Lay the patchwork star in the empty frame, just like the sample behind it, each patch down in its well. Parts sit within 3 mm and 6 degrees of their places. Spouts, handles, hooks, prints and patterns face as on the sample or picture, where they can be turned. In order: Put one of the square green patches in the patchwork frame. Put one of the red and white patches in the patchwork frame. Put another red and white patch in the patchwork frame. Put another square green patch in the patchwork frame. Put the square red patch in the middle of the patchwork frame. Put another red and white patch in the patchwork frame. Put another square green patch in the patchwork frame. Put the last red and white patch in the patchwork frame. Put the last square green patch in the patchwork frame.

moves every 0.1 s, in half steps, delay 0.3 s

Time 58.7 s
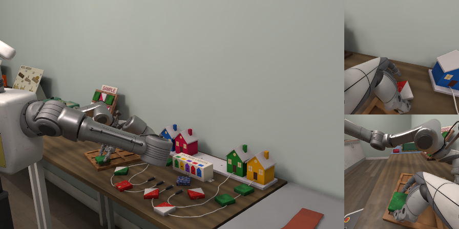C517 R409678665448581473456502590032t513517634i516584636m507548568r489547560e476636576 L445678720559577477467497406051t511495634i516403636m506453581r489457572e319646706

R498508499t499514498
R498504499t499514498
Rt499514498
Rt499514498
Rt499514498
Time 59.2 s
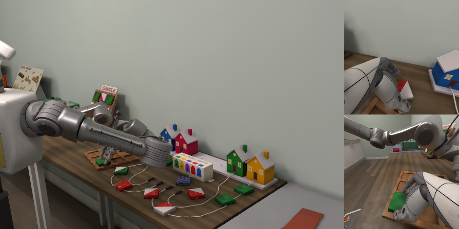C517 R409681664448581473456502590032t513517634i516584636m507548568r489547560e476638576 L445678720559577477467497406051t511495634i516403636m506453581r489457572e319646706

Rt499514498
Rt499512498i501488498 Lt500498500i500501500
Rt500504500i501495500 L498508499502500501500t501494500i500504500
Rt500499500i500501500 L498518499t501491501i500508500e506498499
L498524499t502490501i500510500e503494502
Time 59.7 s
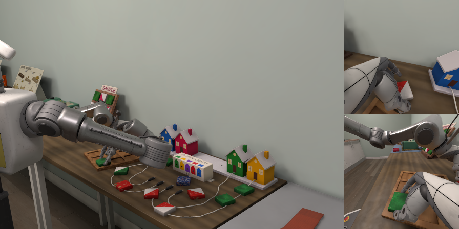C517 R409681664448581473456502590033t513517634i516584635m507548568r489547560e476638576 L445678720559577477467497406051t511495634i516403636m506453581r489457572e319646706

Ri500501500 L497522501t502489500i500511500e502492504
R496496499t500499500 L496514499t500501500i500501500
Rt500497500i500502500 L496506499t500498499i501504499m500500498r500500499
R498492499t499494500i500506500m500499503r500499503 Lt500493499i501509499m500500496r500500497
R498484499t499492500i500509500m500499506r500499505 Lt501487498i501513498r500500497
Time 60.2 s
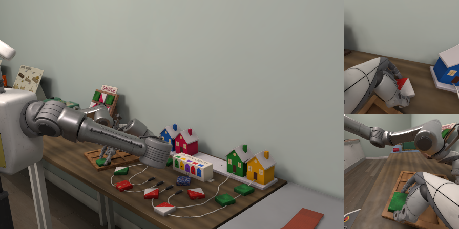C517 R409681664448581473457502590036t513515634i517586636m507548568r489547560e476638576 L445684720559578477467497406035t513484634i516413636m506453581r489457572e319645707

R498474499t499492500i500509500m500500506r500499506 Lt500488499i500512499m500500497r500500497
R498470499m500500507r500499506 Lt501486498i501515498m500500497r500500497
R497478498m500500506r500498505 Lt501486498m500500497r500500497
R496490499r500498504 Lt501486498m500500497r500500497
Rm500500502 Lt500487498m501500497r500499497
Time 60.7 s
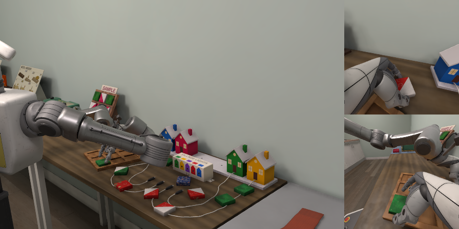C517 R409676664448581473457502590050t511505634i516597636m507547575r489545567e477635576 L445684721558578477467497406032t513482634i517415635m506453575r489457567e319645706

Rm500500501 Lt500487498m501500497r500499497
R498498499 Lt500487498m500500497r500499497
R498490499500498500500 L497490498t500487498m500500497
R499480497 L497480498t500487498m500499498r500499498
R506474487500494500500 L494466491500504500500t501486498m500499498
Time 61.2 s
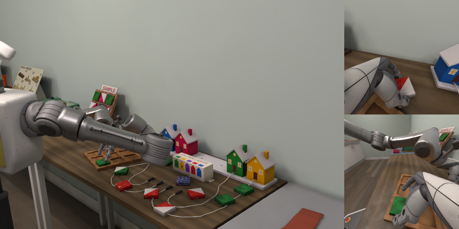C517 R409675664448581473457502590051t511505634i516597636m507547580r489543571e477635576 L445684721558578477467497406032t513482634i517416635m507453570r489456563e319645706

R515474474500486500500 L491454482500508500500t501486498m500499499r500498499
R526476459500478500500 L482452463500516500500t501486498
R534480448498474499500 L473456447500524500500t501486498
R539482440498468499500 L466466433500530500500t501486498
R543484435500464500500 L463474423498534499500t501486498e469504510
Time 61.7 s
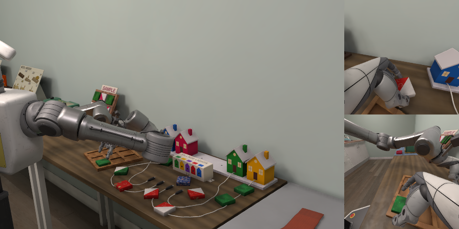C517 R413670659451581468448502585051t511505634i516597636m507547580r489543571e478631574 L443676716557578474461497408033t513483634i517416635m507452568r489453560e317642709

R546488430499464502500 L462484418498536499500t501486498
R546490427497462501500 L462488418498538499500t501486498
R546492427498462499500 L461496417499538502500t501486498
R547494428498462499500 L459502418499536502500t501486498
R545496429498462499500 L464508422498534499500t501486498
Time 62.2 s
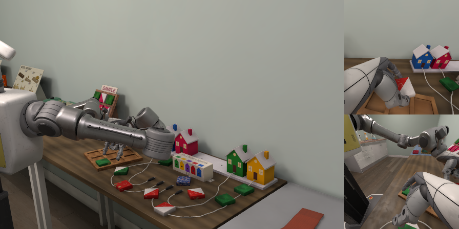C517 R425666641463581455424502566051t511505634i516597636m507547580r489543571e479625566 L434670696547578459436498423033t513483634i517416635m507452568r489453560e308642713

R545496429498462499500e500486486 L469514430498532499500t501486498e487518494
R546496427498462499500 L474520443498526499500t501486498
R546498427497462501500 L479524456499520502500t501486498
R546498427498462499500 L487524474499512502500t501486498
R546500427497462498500 L492520487498506499500t501486498
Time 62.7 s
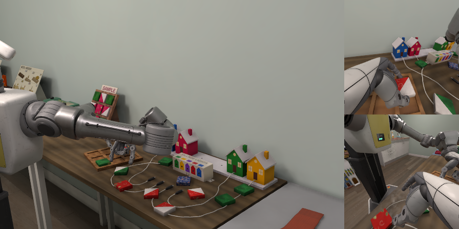C517 R438666622480582446407502537051t511505634i516597636m507547580r489543571e480618559 L425673677533578447417498444033t513483634i517416635m507452568r489453560e304644713

R546502427497462498500 L496512495t501486498
R546502427498462499500e499466477 Lt501486498
R544502426498462499500e499450480 Lt501486498
R544502426498462499500 L496498499t501486498
R544504426498462499500 Lt501486498
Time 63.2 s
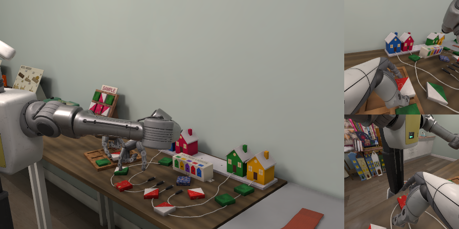C517 R452666603500581442400502504051t511505634i516597636m507547580r489543571e480610553 L424677673530578445414497449033t513483634i517416635m507452568r489453560e303647712

R545506424498462499500 Lt501486498i500514498
R545508424498462499500 L498498499t501486498
R545508424498462499500 Lt501486498
R547512425498464499500 Lt501486498
R545514424499464497500 Lt501486498
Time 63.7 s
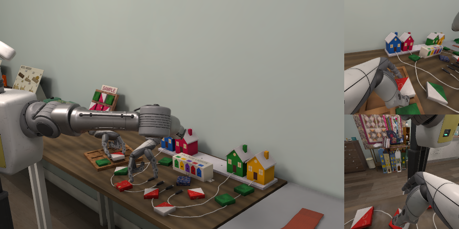C517 R465668583519581445405502470051t511505634i516597636m507547580r489543571e478597545 L424677673530578445414497449033t513483634i516416635m507452568r489453560e303647712

R542518429499466497500 Lt501486498
R537520436498468499500 Lt501486498
R531522448500474500500 Lt501486498
R522526462500480500500 Lt500486498
R512524476501488498500 Lt500486498
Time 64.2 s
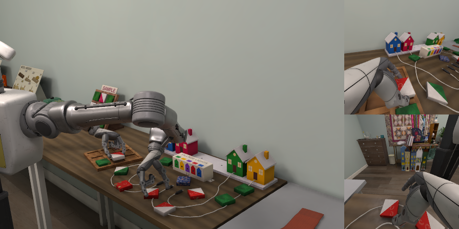C517 R478672565536581453418503442051t511505634i516597636m507547580r489543571e474585539 L424677673530578445414497449033t513483634i516416635m507452568r489453560e303647712

R504522491 Lt500486498
R499512497 Lt500486498
Lt500486498
Lt500486498
Lt500486498i502514498
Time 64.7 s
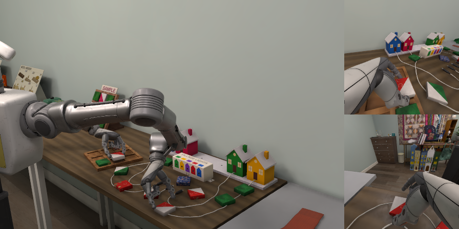C517 R482679560540581457424503435051t511505634i516597636m507547580r489543571e474585538 L424677673530578445414497449033t513483634i516416635m507452568r489453560e303647712

Lt500486498
L500504500500502500500t500486498
L500512500500504500500t499486498
L500514500t499486498
L498512499t499486498
L498508499t499486498
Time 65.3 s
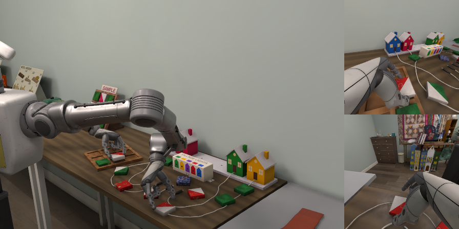C517 R482679560540581457424503435051t511505634i516597636m507547580r489543571e474585538 L424679673529578444413497451033t513483634i517416635m507452568r489453560e303647711

L498504499t499486498
Lt499486498
Lt499486498
Lt499486498
L497500498t499486498
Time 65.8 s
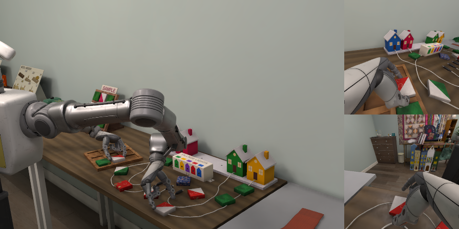C517 R482678560541581457424503435051t511505634i516597636m507547580r489543571e474585538 L424681673529578444413497451033t513483634i517416635m507452568r489453560e303648711

Rt500499500 Lt499489499i501511499
R498508499t501503500i500497500 L498498499t499496500i500504500
R498520499t501506500i500493500 Lt500501500i500499500
R497524501t502509500i500490500 L501498498
R497522501t502510500i500489500 L503498499
R498514499498498499500t502509500i500490500 Lt500501500i500499500
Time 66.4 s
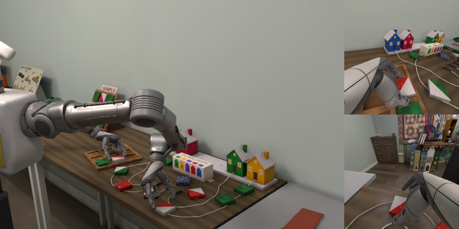C517 R482680560540581457424503435049t511506634i516595636m507547580r489543571e474587539 L424681673529578444413497451034t513484634i517415635m507452568r489453560e303648711

R497506498t501508500i500496500 Lt500501500i500498500
R497500501500500500500t500499500 L497496501t500501500
Rt500505499i501492499m500500498r500500498 Lt500501500
Rt500511499i501487498m500500496r500500497 L498490499
Rt500512499i501486498r500500497 L497486498
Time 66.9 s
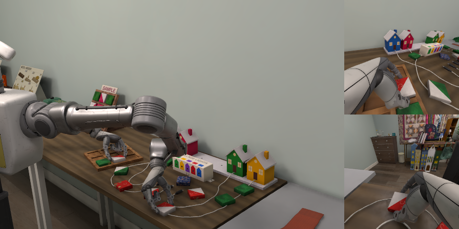C517 R482684560541580457425503434034t513515634i517584636m507547580r489543571e475591539 L425681673529578444413497451037t513486634i517413635m507452568r489453560e303648711

R498498499t501514498i501484497m500500497r500500497 L497478498m500501503r500501503
Rt501514498m500500497r500500497 L497474501i500499500m500501507r500502506
Rt501514498m500500497r500500497 L497482501m500502508r500503507
Rt501514498m500500497r500501497 L498492499m500500507r500502506
Rt501514498m500500497r500501497 Lm500500505r500501505
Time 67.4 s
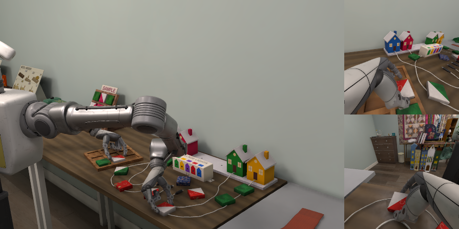C517 R482684560541581457425503434032t513516634i517583635m507547575r489543567e475591539 L425678673529578444413497451038t512487634i517413635m507452570r489454562e304646712

Rt501515498m500500497r500501497
Rt501515498m500500497 Lt500502500i500497500m500500502
R498490499t501515498m500501497r500501498 L497492498t499506500i500494500
R497480501t501515498 L495482497t499508500i500491500
R493468507500498500500t501514498i501485498r500502499 L489474485
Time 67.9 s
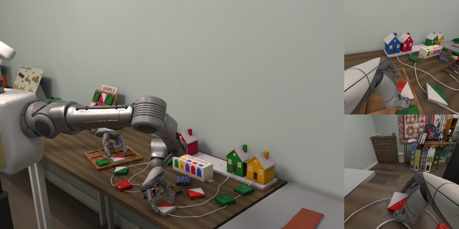C517 R482684560541581457425503434033t513516634i517583635m507547570r489545562e475591539 L425676673529578444413497451038t512487634i517412635m507453579r489457571e304646712

R489458516500494500500t501514498 L483472469500498500500
R482456536500488500500t501515498 L472474449502496501500t500502500
R474458558500484500500t501515498 L465478434502496501500t500501500e499510494
R466466576500480500500t501515498 L459484423500496500500e499522487
R464470587500476500500t501515498e525562549 L456488413500494500500e504526483
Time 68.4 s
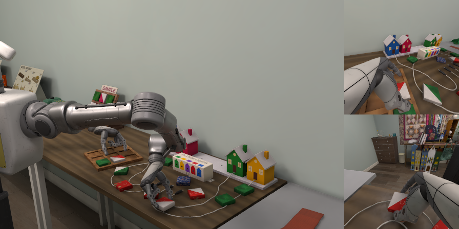C517 R481677563542581458427503432033t513516634i516583635m507548568r489547560e474587539 L422671669530578445414497450051t511495634i517403635m507453580r489457571e303644713

R463478589500474500500t501515498e527550570 L454492412500494500500e510526482
R465482585498476499500t500515498e527522587 L458496417500496500500e515528479
R464484587500476500500t500515498e524504602 L459498423501496503500e519528476
R462484590500474500500t500515498e519494613 L459500425501496503500e515514486
R459486594501474498500t500515498e513494618 L465504432500496500500e518528474
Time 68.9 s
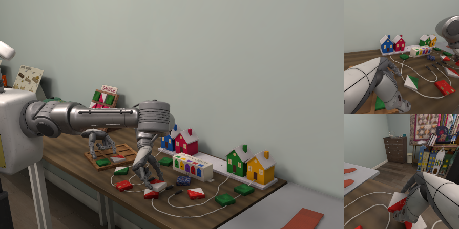C517 R473670584549581468442503418033t513516634i516583635m507548568r489547560e480597554 L412668648533578447416498445051t511495634i517402635m507453580r489457571e304651709

R460488596501474498500t500515498e506496621 L471506443e515534471
R461492595500474500500t500515498e499498616 L477510460500498500500
R461492595502474501500t500515498e489486621 L485510475
R459494594502472501500t500515498e480474623 L492508487
R459494594500472500500t500515498e472464624 L496502495
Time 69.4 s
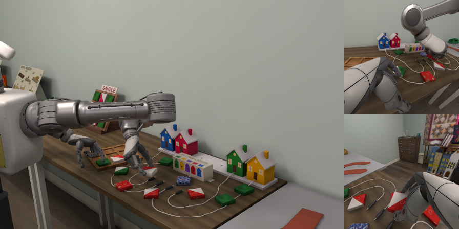C517 R462666612557580481465503406033t513516634i516583635m507548568r489547560e483596584 L403670630535578448419498442051t511495634i517402635m507453580r489457571e308658702

R459496594500472500500t500515498e462462622
R459498594502474501500t500515498e449456618
R461500595502474501500t500515498e440452614
R462498593502472501500t500515498e433448607
R462500593502472501500t500515498e425452601
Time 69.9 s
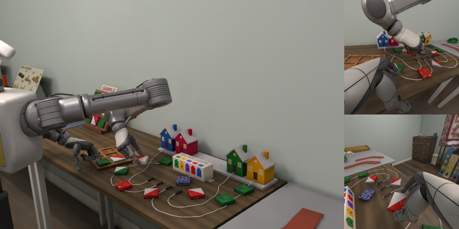C517 R453666635559580494487502401033t513516634i516583635m507548568r489547560e474587617 L402671629535578448419497442051t511495634i517402635m507453580r489457571e308660701

R461502592500472500500t500515498e433476585
R461504592500474500500t500515498e432484577
R462506593502472501500t500515498e432488570
R462510593502472501500t500515498e435498562
R463512591502472501500t500515498
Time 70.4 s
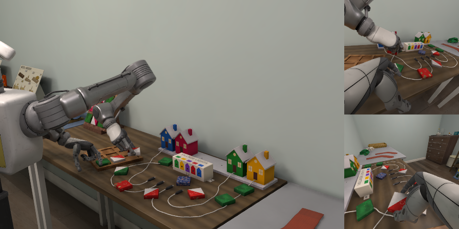C517 R444667661559580509512502401033t513516634i516583635m507548568r489547560e456577642 L402671629535578448419497442051t511495634i517402635m507453580r489457571e308659701

R465516585502474501500t500515498
R468520578502476501500t500515498
R473524564502480501500t500515498
R479526548503484499500t500515498
R488526528503490499500t500515498
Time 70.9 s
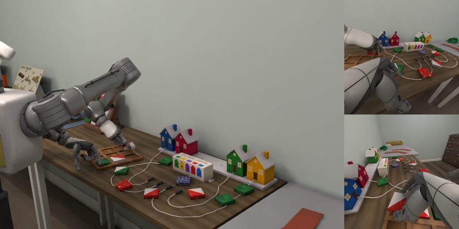C517 R434671686555581522535502406033t513516634i516583635m507548568r489547560e440579656 L402671629535578448419497442051t511495634i517402635m507453580r489457571e308660701

R493524510t500515498
R497514501t500515498
Rt500515498
R499500497t500515498
Rt500515498
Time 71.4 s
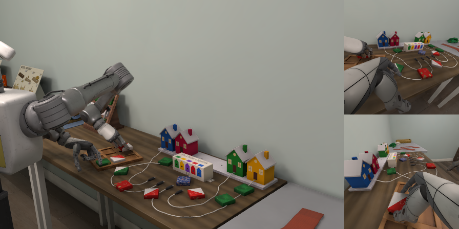C517 R430677696552581528544503410033t513516634i516583635m507548568r489547560e435584661 L402671629535578448419497442051t511495634i517402635m507453580r489457571e308660701

Rt500515498
Rt500515498
Rt500515498
R499498497t500515498 L498500499
Rt500515498
Rt500515498 L499500497
Rt500515498
Rt500515498
R499500497t500515498
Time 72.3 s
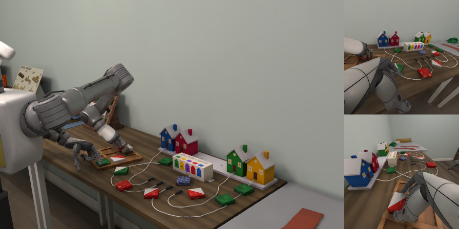C517 R431678696552580528544503410033t513516634i516583635m507548568r489547560e435584660 L402671629535578448419497442051t511495634i517402635m507453580r489457571e308660701

R501506498500498500500t500515498
R502512497t499515498
R501512498t499515498
R499510497t499515498
R498506499t499515498
R498504499t499515498
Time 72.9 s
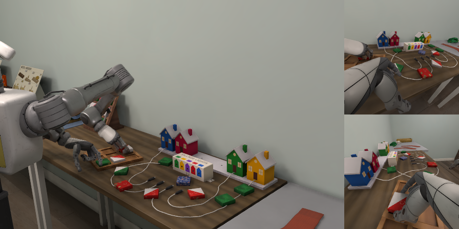C517 R431680696552581529545503411033t513516634i516583635m507548568r489547560e435586661 L402671629535578448419497442051t511495634i517402635m507453580r489457571e308660701

Rt499515498
Rt499514498
Rt499514498
Rt499514498
Rt499510499i501489499
R498498499t500503500i500497500
Rt500499500i500501500
hold
Ri500501500
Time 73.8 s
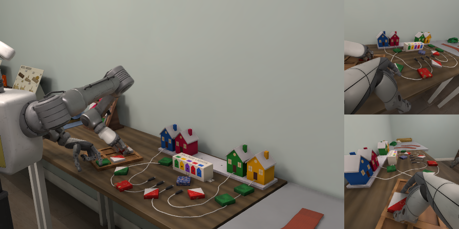C517 R431681696552581529545503411035t513515634i516583636m507548568r489547560e435587661 L402671629535578448419497442051t511495634i517402635m507453580r489457571e308660701

Rt500499500i500501500
R499496497t500497500i500503500
R499488497t499493500i500509500m500499504r500498504
R502478497499498502500t499491500i500512500m500499506r500499505
R510468492498496503500t499492500i500510500m500500506r500499506
R523462484495494507500t500497500m500500507r500499506
R542462475492490512500i500501500m500500506r500499505
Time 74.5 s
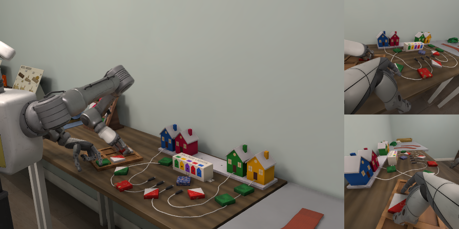C517 R431679696551581529545503411046t512507634i516593636m507547571r489545563e436585660 L402671629535578448419497442051t511495634i517402635m507453580r489457571e308660701

R557468467489486516500r500499504
R570476459486482520500m500500502r500499502
R576480458486480520500
R577484456484478520500
R577490456482478519500
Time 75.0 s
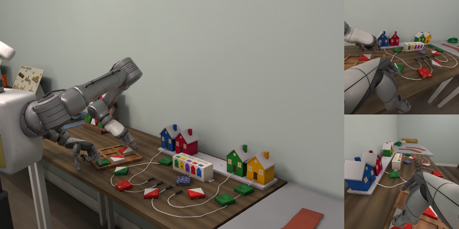C517 R445671688536590527556502417052t511504634i516598636m507547580r489544571e450575648 L402671629535578448419497442051t511495634i517402635m507453580r489457571e308660701

R578494454482480519500e551486426
R577498456480480518500e542488432
R576502458480480518500e536494437
R573508458481480516500
R568512462481480514500 L497498501
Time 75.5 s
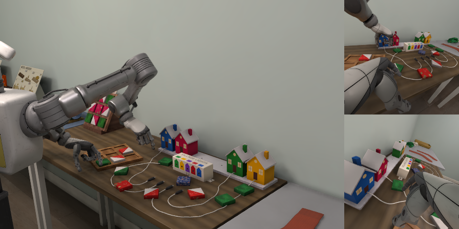C517 R465670676514598516571501430052t511504634i516598636m507547580r489544571e465569627 L402671628535578448419497442051t511495634i517402635m507453580r489457571e308660701

R560518466482482512500
R545522473486488510500
R531526480491492506500
R517522490496494502500
R505518496
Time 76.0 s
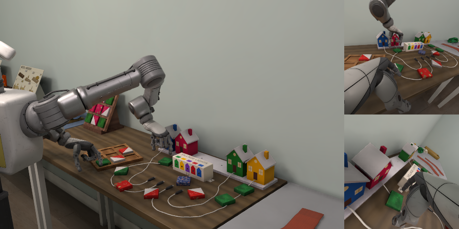C517 R480674667501600502580501441052t511504634i516598636m507547580r489544571e472571615 L402671629535578448419497442051t511495634i517402635m507453580r489457571e308660701

R498508499
hold
hold
R498498499
hold
